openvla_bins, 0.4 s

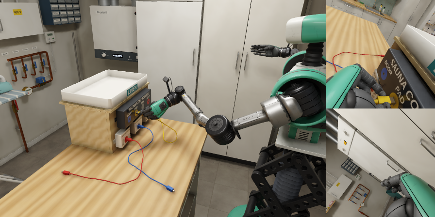R 596 -384 1443, -100 1 -2, -2 -41 91, 96, tips 15 -12 123, 21 106 124, 4 106 125, -13 107 122, -28 104 102. L -110 22 1136, -82 32 47, 31 -45 84, 4, tips 16 -32 124, 16 -56 126, 7 -45 62, -10 -43 56, -22 -42 51. Base. Camera 1540, 1 -90 -43

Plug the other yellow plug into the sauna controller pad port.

128 128 128 128 128 128 255 128 128 128 128 128 128 128 128 128 128 128 128 128 128 128 124 127 130 128 128 128 0 127 132 131 127 124 131 128 128 128 128 128 128 128 128 128 128 128 128
